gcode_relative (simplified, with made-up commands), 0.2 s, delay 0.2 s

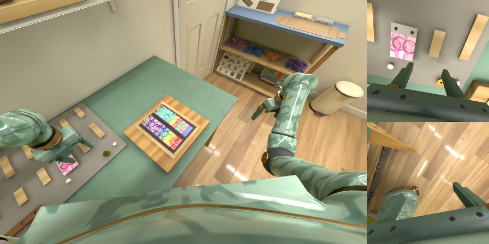R 439 -457 15, 0 0 -100, 0 -100 0, 110. L 328 374 63, 0 0 -100, 71 -71 0, 65. Base. Camera 143 -7 532, 51 -6 -86, -11 -99 0

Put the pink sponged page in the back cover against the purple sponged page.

T2 G91 G1 X-8.4 Y19.3 Z-1.8
